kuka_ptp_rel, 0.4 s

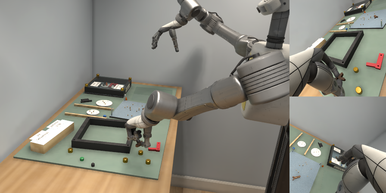R joints 86 67 -46 115 -103 100 -112, 538 -181 336, 0 0 -100, 100 -9 0, 104, tips 9 -10 133, 25 112 135, 7 113 135, -11 113 131. L joints 86 108 -117 139 56 -22 43, 461 381 91, -5 -11 -99, -91 40 0, 0, tips 18 -40 122, 19 -63 123, 7 -48 69, -11 -45 62. Torso joints 651. Base. Camera 178 1301 635, 27 -90 -35, -95 -31 6

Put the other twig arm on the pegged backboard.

R: PTP_REL {A1 -0.10, A2 -0.01, A3 -0.04, A4 -0.17, A5 -0.07, A6 -0.12, A7 -0.17}
L: PTP_REL {A1 0.02, A2 -0.19, A3 0.02, A4 -0.12, A5 0.02, A6 -0.03, A7 0.10}
L: SET_thumb({thumb_x -1.0, thumb_y 0.4, thumb_z -0.8})
SET_base({forward 55.9, left -1.0, turn_left -5.76})
